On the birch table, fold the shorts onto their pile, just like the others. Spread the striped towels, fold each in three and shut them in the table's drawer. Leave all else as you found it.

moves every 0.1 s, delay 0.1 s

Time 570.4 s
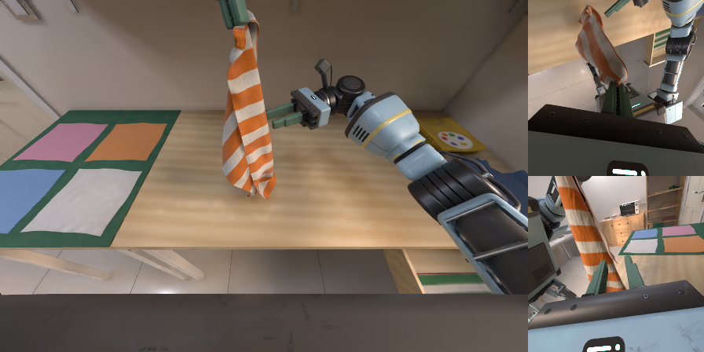C551 R505565346407510464463500593031e588568296 L493513323527592471585463462003e431503294 E500552

R491500497
R491502497
R491501497
R491501497
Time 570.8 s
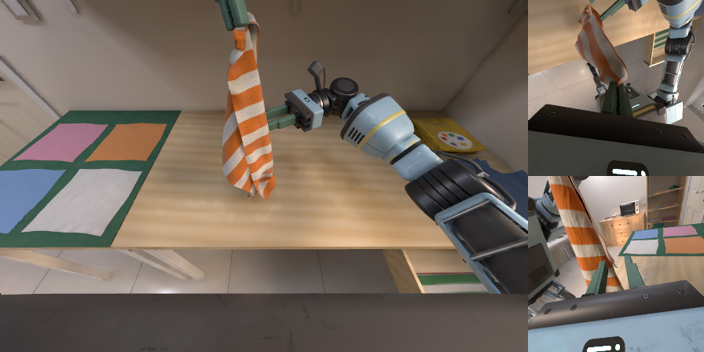C551 R501565344407510463463500593031e587568297 L493513323527592471585463462003e431504294 E500552

R491501496
R492502496
R492502496
R492501495
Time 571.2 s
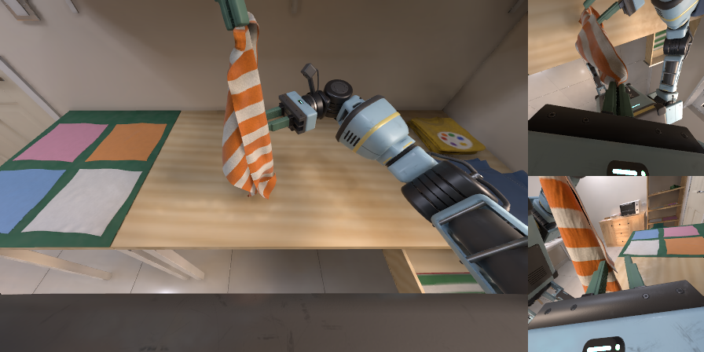C551 R497566343407510464463500593031e585569297 L493513323527592471585463462003e431504294 E500552

R493501495
R495501497
hold
hold
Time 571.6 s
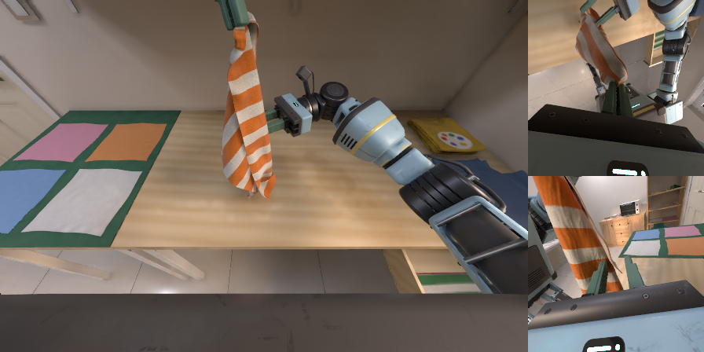C551 R494566341407510464463500593031e585570296 L493513323527592471585463462003e431504294 E500552

hold
hold
hold
hold
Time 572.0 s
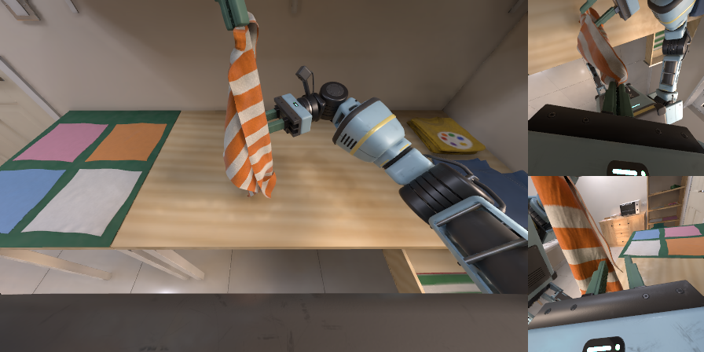C551 R494566341407510464463500593031e585570296 L493513323527592471585463462003e431504294 E500552

R500500499500500500493
R500500499500500500488
R501500499
R501500498500500500493
hold
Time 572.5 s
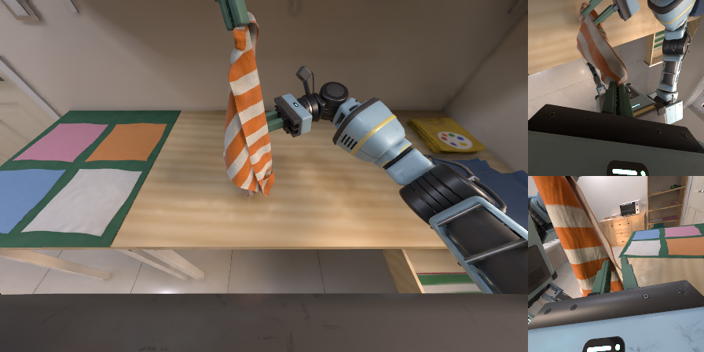C551 R494566341407510464463500593012e585571296 L493513323527592471585463462003e431504294 E500552

R501500499500500500497
R501500499
R501500498500500500495
hold
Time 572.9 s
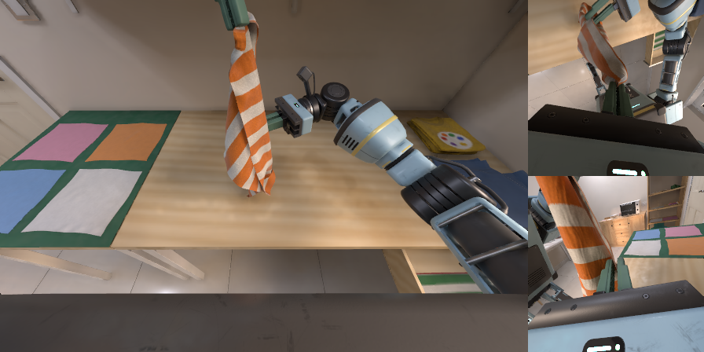C551 R495566340407510463463500593007e586571296 L493513323527592471585463462003e431504294 E500552

R500500499
R500500499
hold
hold
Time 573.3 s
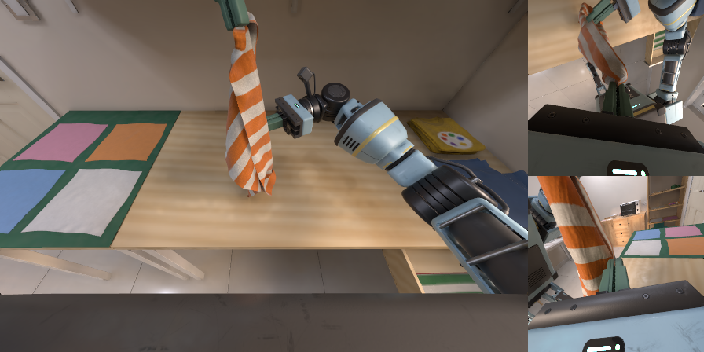C551 R495566339407510464463500593002e586571295 L493513323527592471585463462003e431504294 E500552

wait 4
R503501501500502498500 L498500501502503501500
R507501502501504497500 L496500502505506501500
R512499502502506496500 L495501502507508501500e495494496
R515498502502507494500 L493501503508509501500e493491494
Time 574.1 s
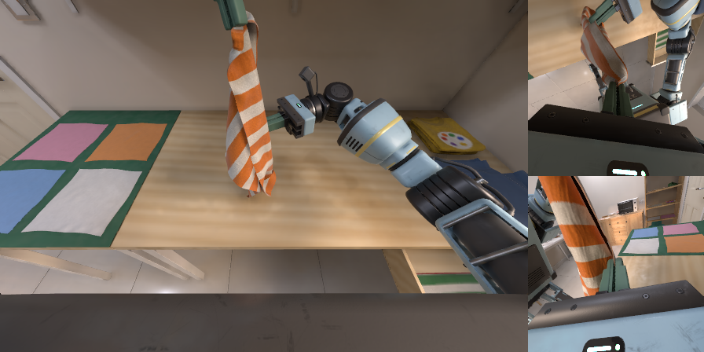C551 R496567340407513466466500594002e589571295 L492513323525593473583465457003e431503294 E500552

R516497502501507493500e523489495 L493500503509510501500e493490493
R515496502501507494500e522488495 L493501504509510501500e493492495
R516495502502507494500 L493501504509510501500e492492494
R516495501503507493500 L493502504508510501500e492493494
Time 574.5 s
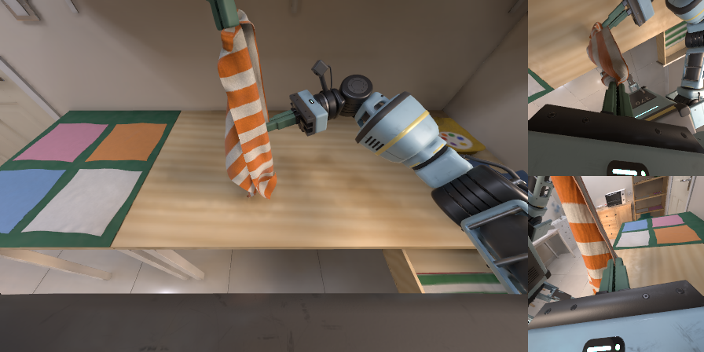C551 R503565341405522477476501597002e599567292 L489514325520596482576473441003e428499291 E500552

R517493500504507491500 L493501503508510501500e493494495
R518492499505507490500 L493500503508509501500
R519490498505506490500 L494501503508509501500
R519487499506506489500 L494500503508509501500
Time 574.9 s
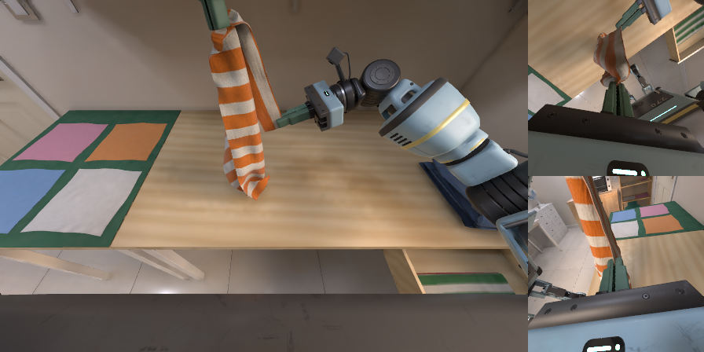C551 R511562341407535489487497599002e608561289 L486514326517598491567482428003e424497289 E500552

R519486499506507489500 L494501504507509501500
R518484498505507490500 L494501503507509501500
R516484498505506489500 L494501503508509501500
R513484498505505489500 L493500503508508501500
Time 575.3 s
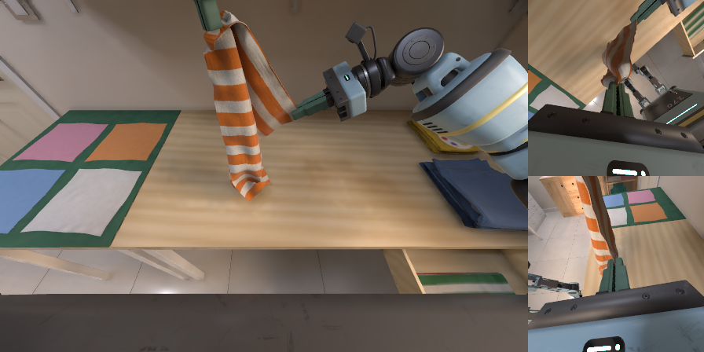C551 R519556340413550502496490599002e616551286 L484515328514599501557492418003e421497288 E500552

R511482497506504489500e505474497 L494501503507508501500
R511481497506504488500e503472498 L494501503507509501500
R511479496505503487500e502473498 L494501503508509501500
R510479496505503487500 L494502504508509501500
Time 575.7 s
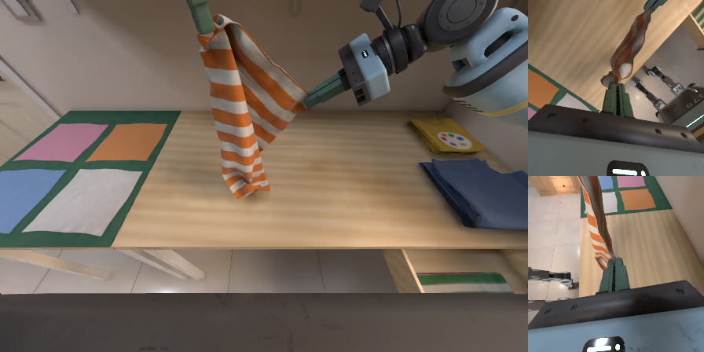C551 R524548340424564512500482598002e619541284 L481515329513599510545503411003e416498287 E500552

R508477496505503488500 L493500503508509501500
R507477495505503488500 L494500503507509501500
R505478495505503488500 L494501503507509501500
R504480496505503488500 L494501503508508501500
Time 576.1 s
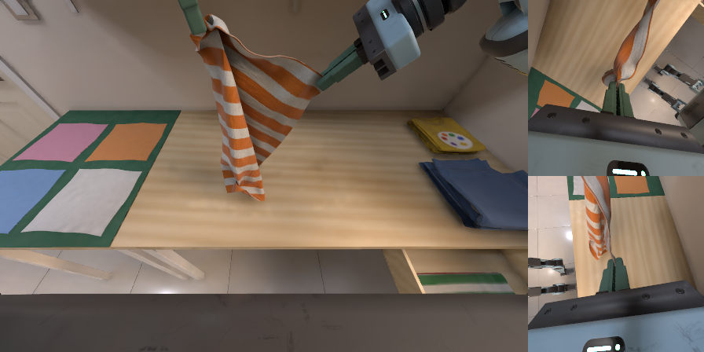C551 R529538338438576520501474597002e617529284 L478515330514597520532515407003e412499286 E500552

R503481497505503488500 L493501504508509501500e487501495
R502481497505504488500 L493501504507509501500
R501481497505505488500 L494501503508509501500
R501482498505505488500 L494502503508509501500
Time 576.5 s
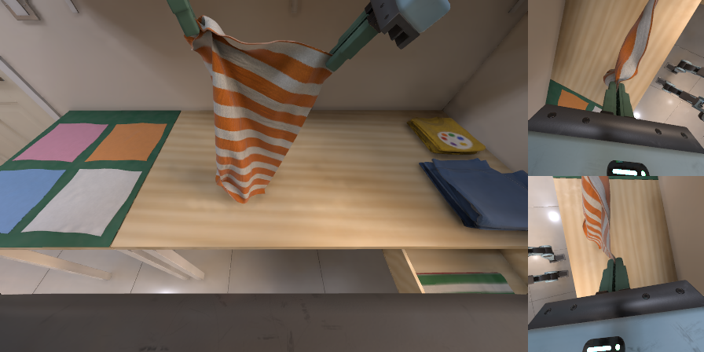C551 R530528336456585530500466594002e612517285 L475516332516594531518528406003e405500284 E500552

R499482497505504488500 L493501503508509501500
R498483497505504489500 L493501503507509501500
R498486498504504491500e487479498 L495500503506508500500
R499490499503503493500 L496500502505506500500
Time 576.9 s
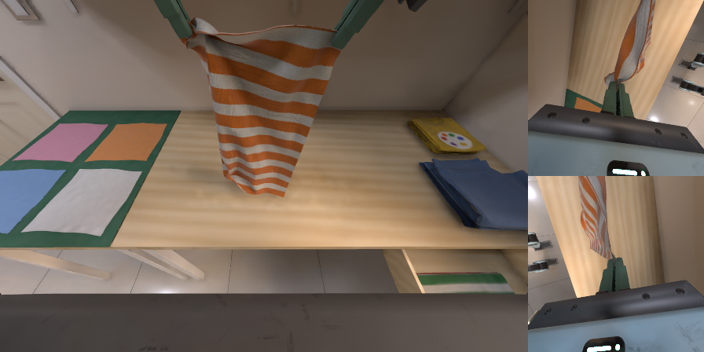C551 R530521335472588538500460592002e606509286 L472517333518590538506538408003e401502283 E500552

R499494499502502496500
hold
hold
hold
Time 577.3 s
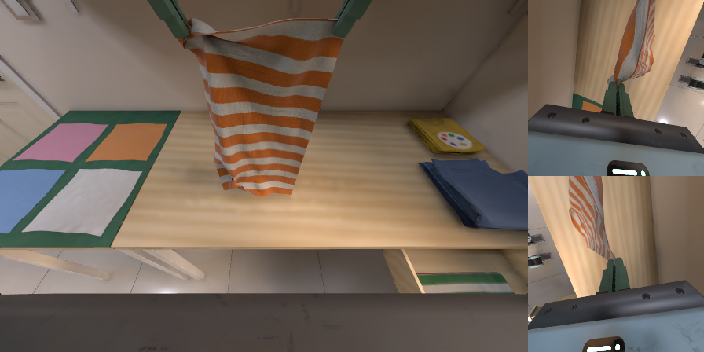C551 R529518334479589541500458591002e603505285 L471517334520589541501542409003e399504283 E500552

R500500500
L500500500
hold
hold
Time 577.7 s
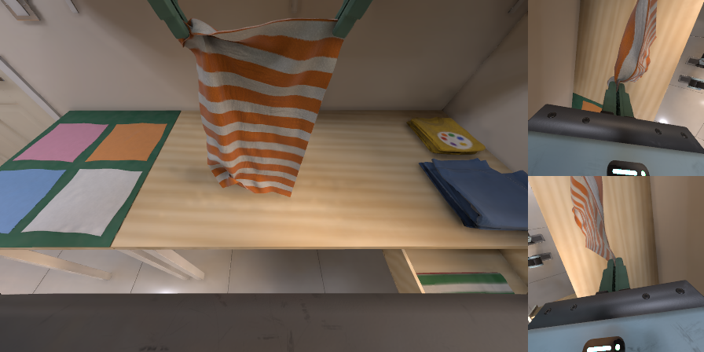C551 R529518334479589541500458591002e604505285 L471517334520589541501542409003e399504283 E500552

hold
hold
hold
hold
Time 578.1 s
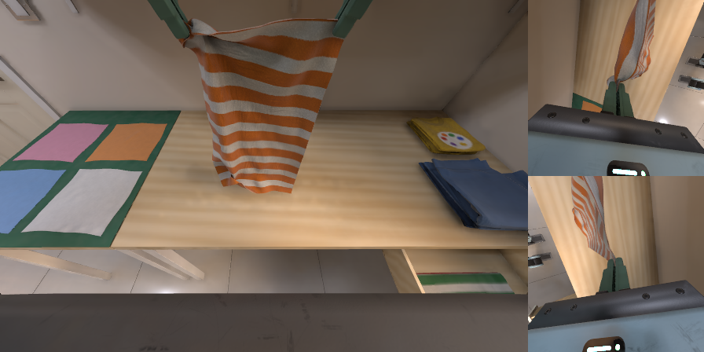C551 R529518334479589541500458591002e603505285 L471517334520589541501542409003e399504283 E500552

hold
hold
hold
hold
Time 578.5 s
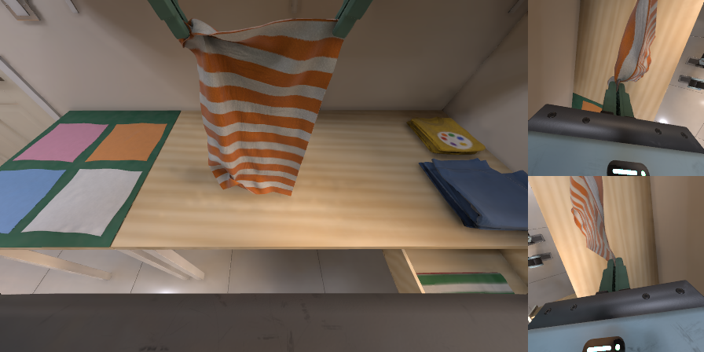C551 R529518334479589541500458591002e603505285 L471517334520589541501542409003e399504283 E500552

hold
hold
hold
hold
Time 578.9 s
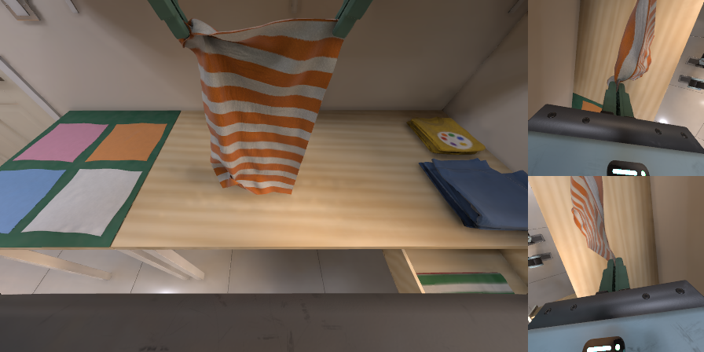C551 R529518334479589541500458591002e603505285 L471517334520589541501542409003e399504283 E500552

hold
hold
hold
hold
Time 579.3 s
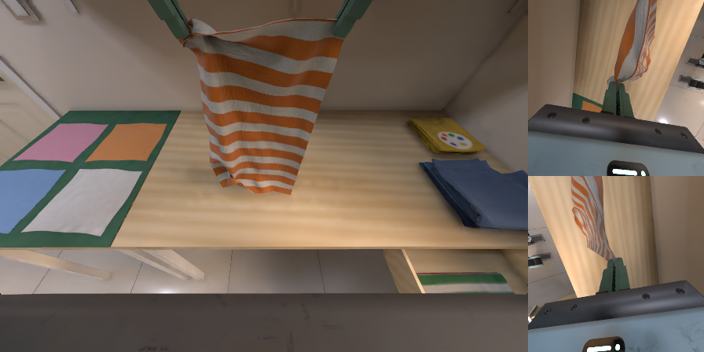C551 R529518334479589541500458591002e604505285 L471517334520589541501542409003e399504283 E500552

hold
hold
hold
hold
R501500500499500500500 L498501500500501498500
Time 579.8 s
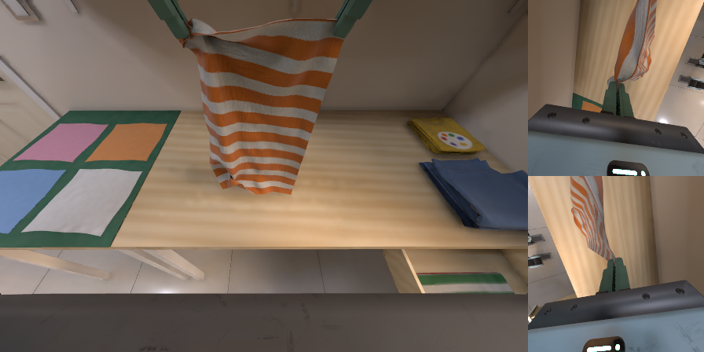C551 R529518334479589541500458591002e604505285 L471517334520589541501542409003e399504283 E500552

R502500499498500500500 L497503499499502496500
R503499499497500500500 L495504499497503494500
R504499499497500500500 L494504499496504492500
R504499499497500500500 L493505499496504491500
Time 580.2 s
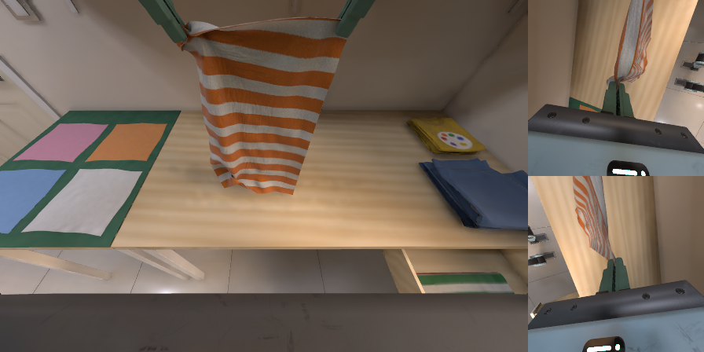C551 R531518334479590538500461592002e603505285 L469518334530588537501538408003e394508282 E500552

R504500499497500500500 L493505498497504491500
R504500499497500500500 L495504498497503493500
R504499499497500499500 L495503499498502495500
hold
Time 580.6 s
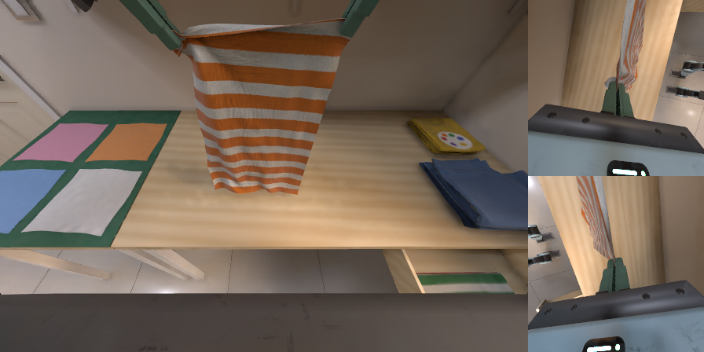C551 R532518333478592534500465594002e604505285 L468520333541586532500535406003e390513281 E500552

hold
hold
hold
hold
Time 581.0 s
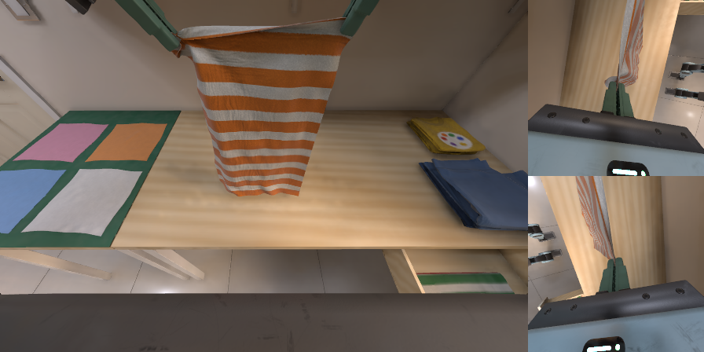C551 R532518333479592533499466594002e603505285 L467520333542585532500535406003e389514281 E500552

hold
hold
hold
hold
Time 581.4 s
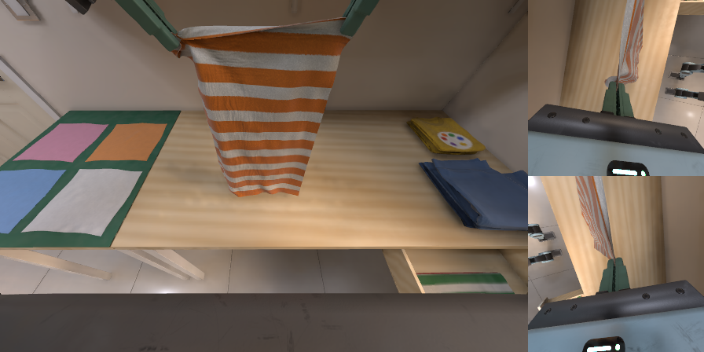C551 R532518333479592533499466594002e603505285 L467520333542585532500535406003e389514281 E500552

hold
hold
hold
hold
